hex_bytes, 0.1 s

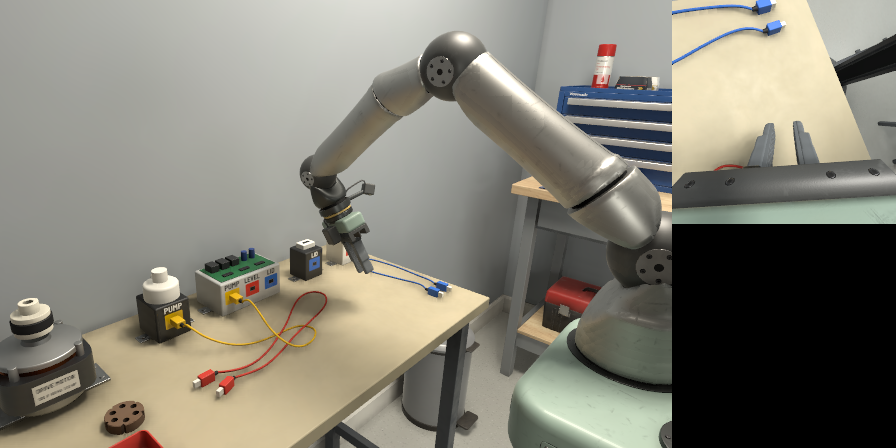R 68 411 916, 45 89 -12, 41 -32 -85, 22. Camera 507, 1 33 95, 100 -2 0

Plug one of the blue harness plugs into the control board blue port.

91C7C086D72F765961CD6
